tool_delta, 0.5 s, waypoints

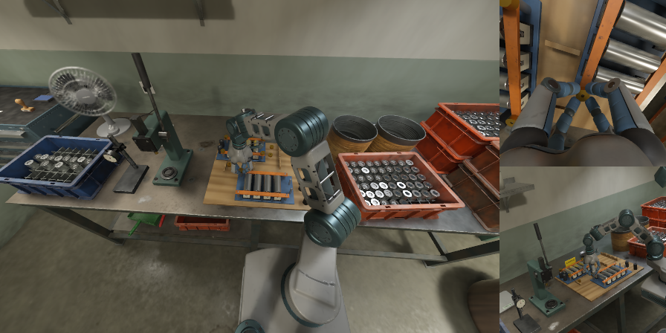R -43 643 516, 0 100 0, -53 0 -85, 20, tips 0 -20 157, 19 0 158, 0 20 158, -20 0 158. Base. Head 4 50. Camera 1544, 0 77 64, 100 0 0

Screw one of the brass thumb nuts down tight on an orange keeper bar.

R500500500500500635483t500516492i478500486m500477487r524500486
